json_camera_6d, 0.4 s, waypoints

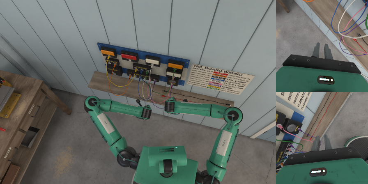R 290 91 1554, 40 -1 92, 47 86 -19, 17. L 28 133 1676, -13 -6 99, 92 -37 10, 17. Base. Camera 1713, -8 -44 -89
{"right": {"position": [0.290, 0.091, 1.554], "rotation": [0.789, -0.508, -0.346, 0.470, 0.861, -0.192], "gripper": 0.017}, "left": {"position": [0.028, 0.133, 1.676], "rotation": [-0.359, -0.928, -0.103, 0.924, -0.369, 0.100], "gripper": 0.017}, "base": [0.000, 0.000, 0.000]}

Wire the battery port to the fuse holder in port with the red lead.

{"right": {"position": [0.421, 0.127, 1.622], "rotation": [0.774, -0.392, -0.498, 0.277, 0.916, -0.291], "gripper": 0.017}, "left": {"position": [0.067, 0.154, 1.699], "rotation": [-0.512, -0.835, -0.201, 0.802, -0.548, 0.238], "gripper": 0.017}, "base": [0.000, 0.000, 0.000]}
